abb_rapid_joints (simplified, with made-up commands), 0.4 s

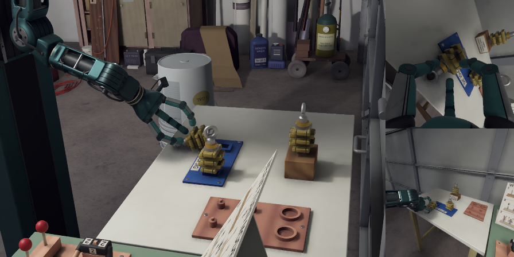R joints -3 -18 93 46 -64 12, 388 118 53, 76 25 -60, 55 -74 39, 47, tips 0 -32 152, 27 16 152, -28 16 152. Torso joints 823. Base. Camera 1071 -977 647, -47 78 -42, 87 49 -5
MoveAbsJ [-3.0,-18.0,92.8,46.5,-63.9,12.2], v10, fine, tool0;
g_MoveTo 47.0;
Set_thumb [0.0,-31.6,152.3];
Set_index [27.0,15.6,152.1];
Set_middle [-28.2,16.3,152.3];
Set_torso [823.1];
Set_base [0.0,0.0,0.0];

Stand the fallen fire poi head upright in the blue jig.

MoveAbsJ [-3.6,-17.3,94.3,44.3,-66.7,16.5], v30, fine, tool0;
g_MoveTo 46.8;
Set_thumb [0.0,-31.7,152.7];
Set_index [27.3,15.4,152.0];
Set_middle [-28.4,16.5,152.1];
